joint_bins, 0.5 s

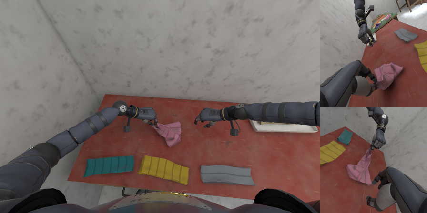R joints 82 56 -129 94 -19 19 79, 459 -227 953, 5 13 -99, 33 93 14, 22, tips 15 21 124, 16 72 125, 6 44 74, -10 40 66, -22 39 59. L joints 32 32 -57 88 82 -47 -54, 473 41 939, 4 -21 -98, -16 96 -21, 0, tips 15 -41 125, 17 -56 126, 7 -45 63, -10 -43 56, -22 -42 50. Torso joints 894. Base. Head 0 54. Camera 123 0 1596, 58 0 -81, 0 -100 0

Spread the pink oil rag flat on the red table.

129 103 122 126 128 115 138 58 128 128 128 128 128 128 128 128 128 128 128 128 128 128 128 117 136 140 104 157 125 79 0 128 128 128 128 128 128 128 128 128 128 128 128 128 128 128 128 128 128 128 128 128
